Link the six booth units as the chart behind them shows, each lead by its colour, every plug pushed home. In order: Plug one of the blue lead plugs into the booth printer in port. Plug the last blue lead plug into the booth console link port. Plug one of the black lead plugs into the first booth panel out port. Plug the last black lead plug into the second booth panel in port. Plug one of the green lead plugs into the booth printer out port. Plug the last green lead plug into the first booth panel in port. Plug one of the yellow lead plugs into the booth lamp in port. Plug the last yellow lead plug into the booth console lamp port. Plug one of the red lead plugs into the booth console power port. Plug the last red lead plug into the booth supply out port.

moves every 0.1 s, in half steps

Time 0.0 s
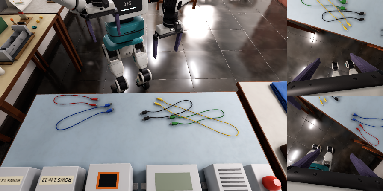C555 R448623439500600500409500458128e373559446 L530642427500600500409500458128e568584491

R500500500500500500492 L500500500500500500492
R505496502504510494500 L483500500499496509500
R511492506511524485476 L460500501498488522476
R521482511520542473500 L432496501500478539500
R535468512529558463472 L404484501502470555479
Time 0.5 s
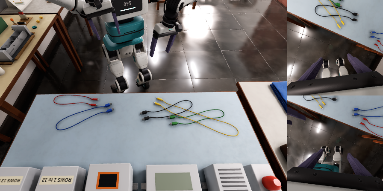C555 R452620441517598509403518482094e369562447 L519641427478598498418480447093e570587492

R541454512536564456500 L397468501505464562500
R545444506540564454484 L402452502510462565485
R544434498545562455500 L412436500515462565500
R544424491549558455483 L424426497517464564485e525532520
R539414485553554454500 L438416494520464563500
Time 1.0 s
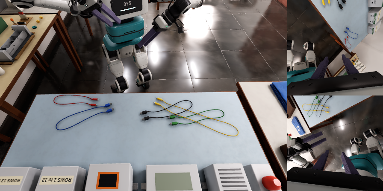C555 R464602441565572522429548552054e354575451 L494624426428569491465452420058e577598496

R532406477555552453484 L450408494526464561485
R523400465559548453500 L464404490528466562500
R516396457561542453492 L476400488530470561487
R506396448563538452500 L492400484534472560500
R494396440565536451500 L505400481537472561500e517524521
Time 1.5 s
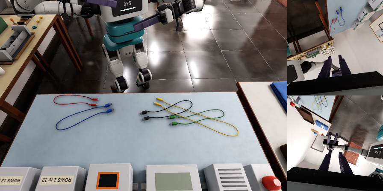C555 R468573429596522515480522595030e346589454 L487597423405524478516475405030e582606501

R479400431567532452500 L517402478538474560500e518518525
R469408422569528452500 L529406476540476558500
R459418411569526452500 L541414473540478559500
R450430404569522452500 L551422471540480559500
R441446398571520451500 L561430470542482559500
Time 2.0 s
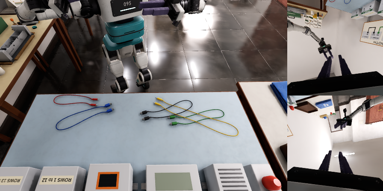C555 R458550405596475489500459591030e342600457 L498572416411483458536529411030e586611508

R434466392573518450500 L567436468544484558500
R429484390572516453500 L575450466544484558500
R426504387572514453500 L579460467542486559500
R429524390572512455500 L586472467544486558500
R433546395573510456500 L588482466544488558500
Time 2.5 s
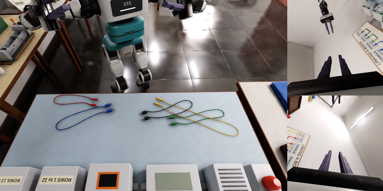C555 R438551374576457450479412544030e341609459 L520561406435462434516578440030e589614515

R445560408568506460500 L589494470542488559500
R461570423562502465500 L590506471544488558500
R479568442553500471500 L587516475541490555500
R499558460544496476500 L576524481537492550500
R512556470541494480500e511522485 L569530484533492547500
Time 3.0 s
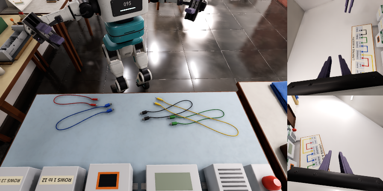C555 R431569356565469430452412495030e341614458 L544565399462465414472593474030e592614523

R523560472544494481500e514524480 L568536486533490547500
R539566474546490480500e518522474 L567544489535490546500
R562574482552486480500e530538462 L569556495537490552500
R595586495561480480500 L567566502541490555500
R622584515563474484500 L562580506544488558500
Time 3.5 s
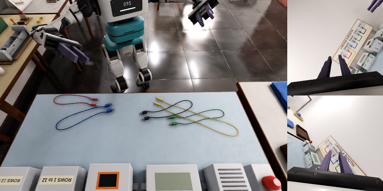C555 R450590352571493430442438447030e350625448 L563580398484485402430572501030e595613531

R633570534558472490500 L556586512544488558500
R615554541547476499500 L543580516537490550500
R585538538533482502500 L526560518528492539500
R549522526520490501500 L511538513519496522500
R517508511507496502500 L504514505
